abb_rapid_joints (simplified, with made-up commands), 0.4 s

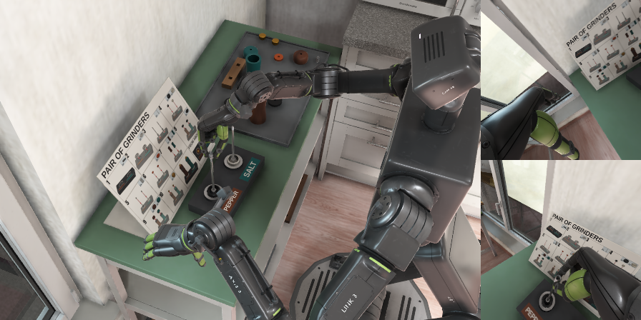R joints 57 14 -50 97 41 -78 52, 531 57 1001, -6 38 -92, 97 26 5, 2, tips 15 34 124, 16 57 126, 6 44 65, -10 41 57, -21 41 52. L joints 32 59 -9 114 56 -90 25, 475 370 1024, 0 0 -100, -100 0 0, 96, tips 15 12 123, 21 -106 124, 4 -106 125, -13 -107 122, -28 -104 102. Torso joints 436. Base. Camera 135 848 2085, 23 -58 -78, -93 -36 0
T_ROB_R: MoveAbsJ [57.0,14.1,-50.2,97.2,41.4,-77.6,52.1], v10, fine, tool0;
T_ROB_R: g_MoveTo 1.8;
T_ROB_R: Set_thumb [14.7,33.7,124.4];
T_ROB_R: Set_index [15.8,56.8,126.0];
T_ROB_R: Set_middle [6.4,44.2,64.9];
T_ROB_R: Set_ring [-10.3,41.5,57.5];
T_ROB_R: Set_little [-21.4,40.9,52.1];
T_ROB_L: MoveAbsJ [31.9,59.0,-8.8,113.6,56.2,-90.3,24.6], v10, fine, tool0;
T_ROB_L: g_MoveTo 96.0;
T_ROB_L: Set_thumb [15.0,12.0,123.1];
T_ROB_L: Set_index [21.1,-105.6,124.2];
T_ROB_L: Set_middle [4.0,-106.2,125.3];
T_ROB_L: Set_ring [-12.6,-106.9,121.5];
T_ROB_L: Set_little [-28.1,-104.4,102.2];
Set_torso [436.4];
Set_base [0.0,0.0,0.0];

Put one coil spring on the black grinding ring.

T_ROB_R: MoveAbsJ [51.4,15.2,-52.3,96.2,37.4,-71.3,51.0], v150, fine, tool0;
T_ROB_R: g_MoveTo 0.5;
T_ROB_R: Set_thumb [15.7,41.7,122.1];
T_ROB_R: Set_index [17.2,48.6,123.6];
T_ROB_R: Set_middle [6.3,44.1,64.7];
T_ROB_R: Set_ring [-10.5,41.7,57.2];
T_ROB_R: Set_little [-21.1,40.9,52.1];
Set_base [0.0,0.1,0.0];
